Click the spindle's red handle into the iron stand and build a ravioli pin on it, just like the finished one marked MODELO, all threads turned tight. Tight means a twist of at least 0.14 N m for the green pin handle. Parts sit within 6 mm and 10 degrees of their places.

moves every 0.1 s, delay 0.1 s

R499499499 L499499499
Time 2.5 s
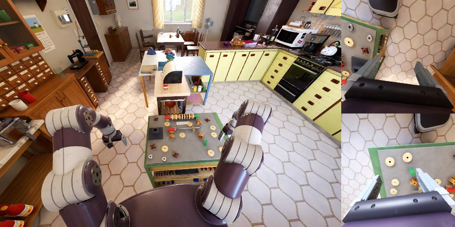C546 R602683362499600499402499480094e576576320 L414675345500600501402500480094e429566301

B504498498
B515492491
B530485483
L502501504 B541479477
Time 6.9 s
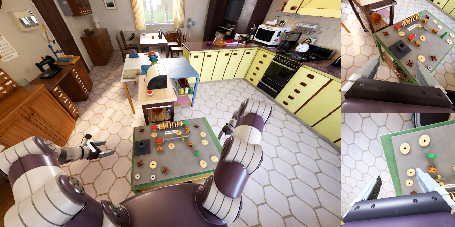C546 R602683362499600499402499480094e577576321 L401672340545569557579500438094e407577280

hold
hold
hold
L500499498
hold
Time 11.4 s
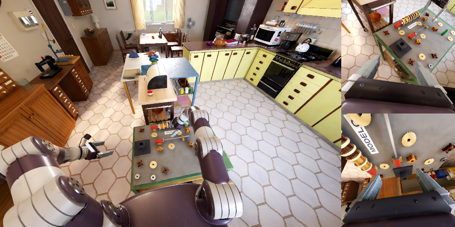C546 R500700391444582488520500402094e537609344 L401671339545569557578500438094e407577279

hold
R501502499e499505500 L501502499e500504501
R501509499e499512500 L501509499e500511501
R501517499e499520500 L501518499e500519501
R500523499e499525500 L501523499e499524501
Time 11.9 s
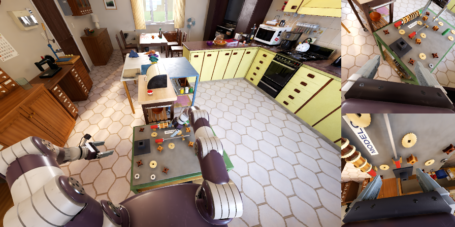C546 R500700391444582488520500402094e537609344 L401671339545569557578500438094e407577279

R500528499e499529501 L501527499e499527502
R500526499e499527501 L501525499e498526502
R501520499e500523500 L500520499e499521501
R501518499e500521500 L501519499e500521501
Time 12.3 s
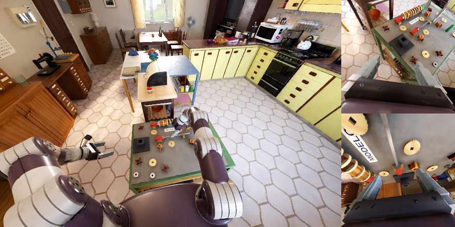C546 R500702391444582488520500402094e537611344 L401673339545569557578500438094e407578279

R501515499e500518500 L501516499e501518500
R501509499e499512500 L501508499e502512499
hold
hold
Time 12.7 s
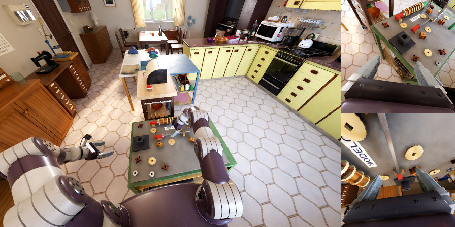C546 R500701391444582488520500402094e537609344 L401672339545569557578500438094e408577279

hold
hold
R498504499500500500480
R494510499500500500460
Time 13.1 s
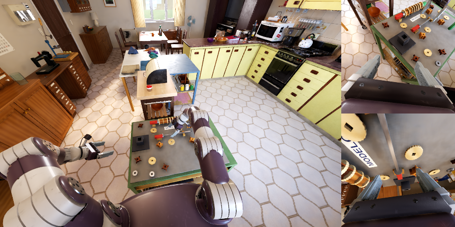C546 R500701391444582488520500402079e537610344 L401672339545569557578500438094e407577279

R490517499500500500460
R488520499501501500478
R487521498
R488518497
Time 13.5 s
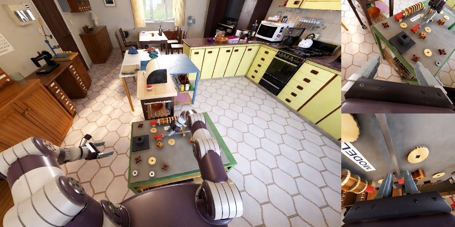C546 R495710391444582489519500402032e534618344 L401672339545569557578500438094e408577279

R490515497500500500500
R493511497
R495507498
R497504499
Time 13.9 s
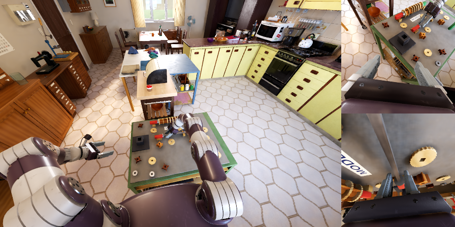C546 R491715390444582489519500402032e531624343 L401672339545569557578500438094e408577279

R499501499
hold
hold
R501499499500500500468
hold
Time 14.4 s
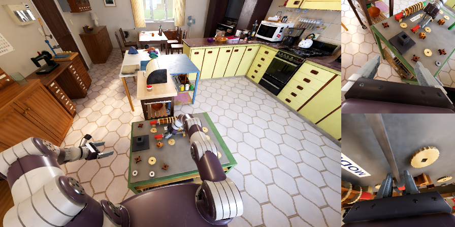C546 R490716390444582489519500402032e531624343 L401672339545569557578500438094e408577279

hold
hold
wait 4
R501496499
R500491498501499500500
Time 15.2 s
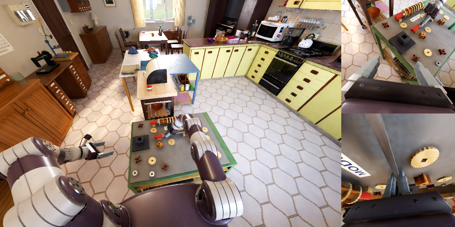C546 R491716390444582489519500402009e531624343 L401672339545569557578500438094e408577279

R497483498503496501500
R494477497506492502500
R491470497510486504500
R487467495513481506500
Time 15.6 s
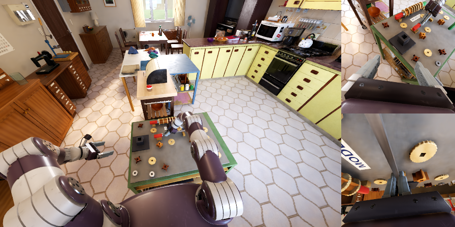C546 R489709389443582489527506404009e530614343 L401672339545569557578500438094e408577279

R483467494516476507500
R480469493519474507500
R479471493521473508500
R479474492521472508500
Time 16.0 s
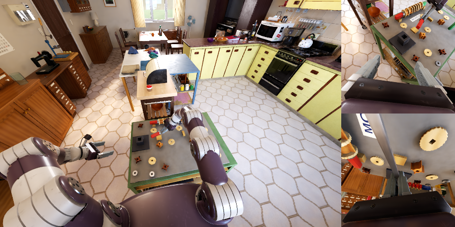C546 R481696387440579489557533425009e526604341 L401672339545569557578500438094e408577279

R480477493521473508500
R480479493521473509500
R479481493522473509500
R479482493523474509500
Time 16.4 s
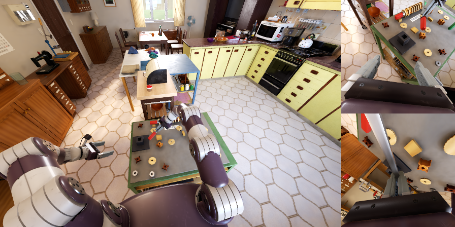C546 R472687384435575487574558467009e523599339 L401672339545569557578500438094e408577279

R480485492523475509500
R480487492523475509500
R480488493523475509500
R480490493524475509500
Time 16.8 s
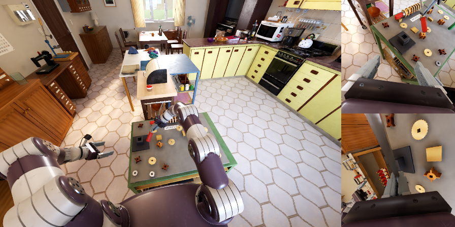C546 R463681381431572487569570517009e519596337 L401672339545569557578500438094e408577279

R480491493524475509500
R480493492524476509500
R481494492525477509500
R481494492525477510500
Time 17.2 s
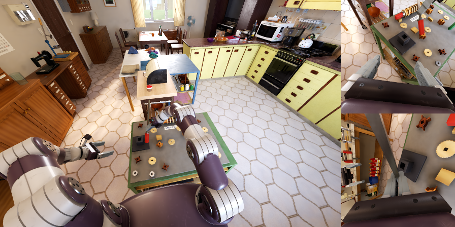C546 R454679379427567487546562563009e515596335 L401672339545569557578500438094e408577279

R481495492526477509500
R481496493526478509500
R481497493526478509500
R481498492525479509500
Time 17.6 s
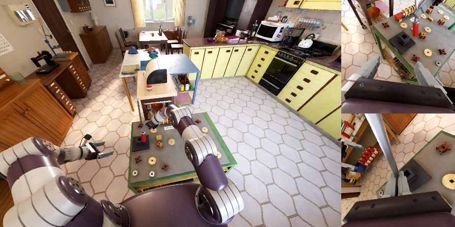C546 R445677376423563487513535593009e511598334 L401672339545569557578500438094e408577279

R484498493522482508500
R487497494519485507500
R491498495513489505500
R495498497508493503500
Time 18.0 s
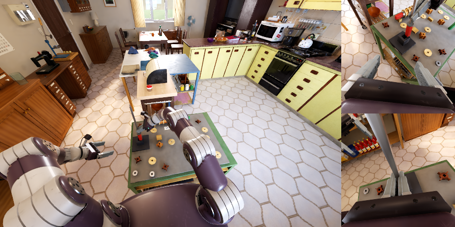C546 R438677374420559486486505599009e509601333 L401672339545569557578500438094e408577279

R499498499504497502500
hold
hold
hold
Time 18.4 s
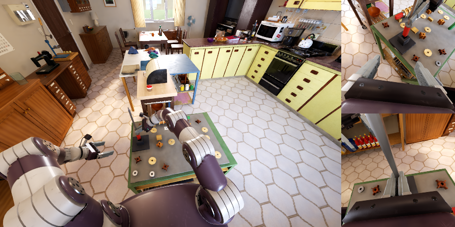C546 R437677373420558486482499598009e508601333 L401672339545569557578500438094e408577279

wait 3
R501500499
R502503498
R502504498
R502503499
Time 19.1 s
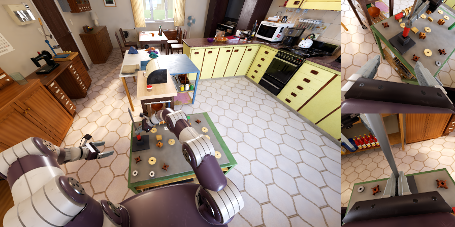C546 R437678373420558486482499598009e508602333 L401672339545569557578500438094e408577279

R502502499
R501502499
R501503499
R501503499
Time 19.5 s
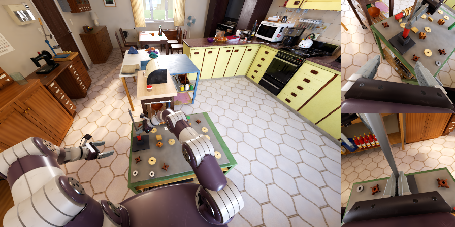C546 R437680373420558486482500598009e508604333 L401672339545569557578500438094e408577279

R502503499
R502503499
R502504499
R502505498
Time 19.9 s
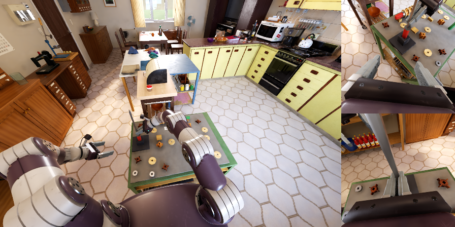C546 R437682373419557486482499598009e508605333 L401672339545569557578500438094e408577279

R502505498
R501505498
R502505498
R502504498
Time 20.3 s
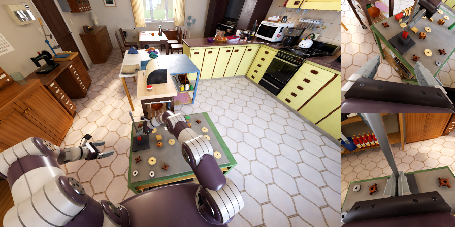C546 R437685373419558486482499598009e508607334 L401672339545569557578500438094e408577279

R502504498
R502504498
R502505498
R502505498
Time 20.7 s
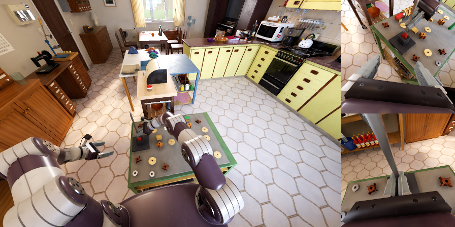C546 R437687373419557486482499598009e508610334 L401672339545569557578500438094e408577279

R502505498
R502504498
R502504498
R502505498
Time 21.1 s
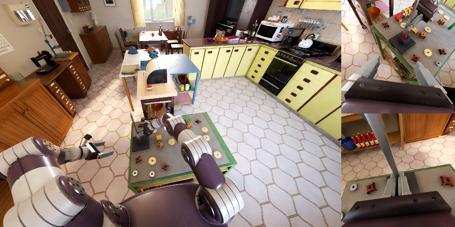C546 R437690373419557486482499598009e508612334 L401672339545569557578500438094e408577279

R502504498
R502502498
R502501498
R502501498
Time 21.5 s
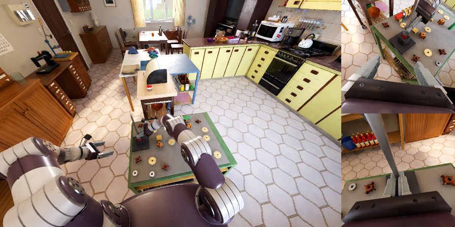C546 R437691373419557486482499598009e508613334 L401672339545569557578500438094e408577279

R502501498
R502502498
R502503498
R501504498
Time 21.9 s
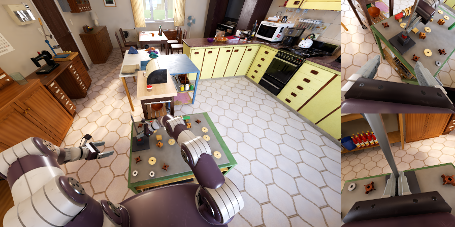C546 R437692374419557486482499598009e508614335 L401672339545569557578500438094e408577279

R501505498
R501506498
R502507498
R501508498
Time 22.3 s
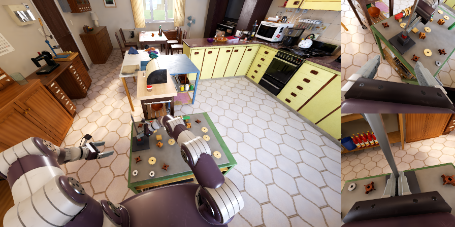C546 R436692374419557486482499598009e508615335 L401672339545569557578500438094e407577280

R501509498
R501510498
R501511497
R501512497
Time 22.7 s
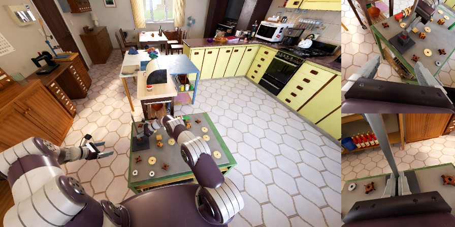C546 R436692375419556486482499598009e507616336 L401672340545569557578500438094e407578280

R501513498
R501514498
hold
R501499501500500500500
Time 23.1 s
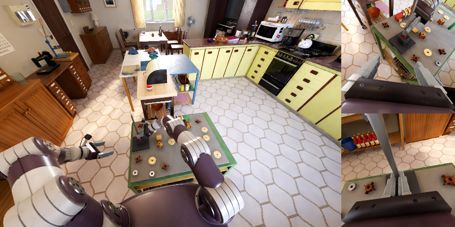C546 R436692375419556485482499598009e508616336 L401672340545569557578500438094e407578280

hold
hold
hold
hold
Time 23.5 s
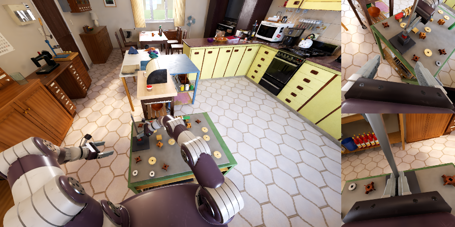C546 R437692374419556485482500598009e508616335 L401672339545569557578500438094e408577279

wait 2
R501498501
R501497501500500501500
R501496501
R501495501
R501493501
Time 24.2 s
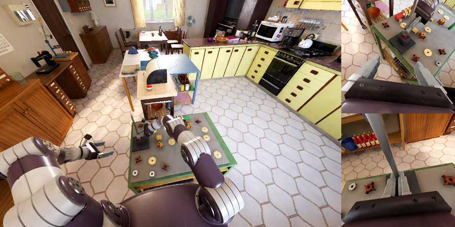C546 R437692374419556485481500598009e508615335 L401672339545569557578500438094e408577279

R501492501
R502498499500500500500
R501498500500500501500
hold
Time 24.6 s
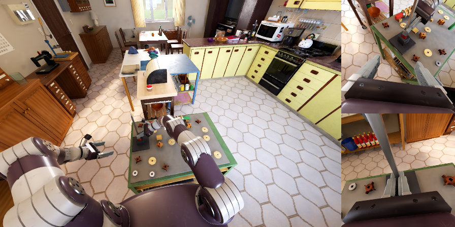C546 R437692374419556485481500598009e508616335 L401672339545569557578500438094e408577279

hold
hold
hold
R501498501500501501531 L505503497500503500500
L511508494500506500492
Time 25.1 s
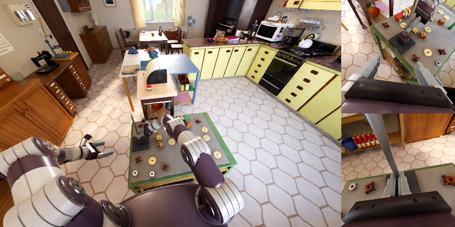C546 R437692374419556485481500598010e508616335 L401672339545569556578500438094e408578279

R506498501500500501500 L518514490500510500500
R512497501 L525520485500514500492
R520495501 L532526481500519500500
R528494502500500500500 L537532477500523500491
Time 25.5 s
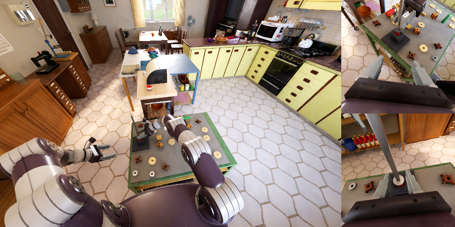C546 R440691375418556485482500598040e511614336 L409680334554569548566500425078e407583282

R539494502500501499500 L539534476500525500500
R548495500500501499505 L540535475500525500491
R554498496500502499500 L539534475500524500500
R557500492500503498504 L538533475499523500492
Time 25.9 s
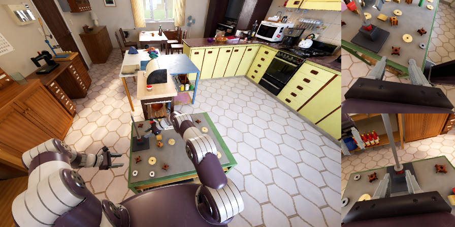C546 R456689376418556487484499599045e521606337 L426695324568569526536500407060e407594288

R560502489500504497500 L533529478499521500500
R560504488499504497505 L526523483500517501500
R561505487499504497500 L519516487500512501500
R561505486500504497504 L512510491500508500500
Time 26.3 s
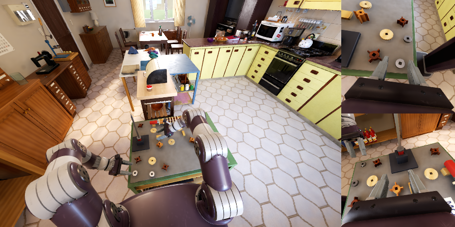C546 R481691372420559492490500600054e535599337 L438706316572569505508499400052e411602294

R562505486500504497500 L506505495500504500500
R562506486499504497505
R561506487499505497500
R561505487500505497504
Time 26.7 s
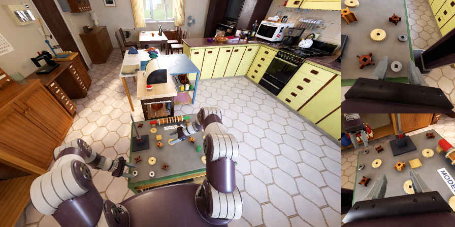C546 R507693366421562498497501600063e552596334 L440709314572569501503499400052e411603295

R561505487500504497500
R561506487500504497505
R561507487500505496500
R560508486499504497500
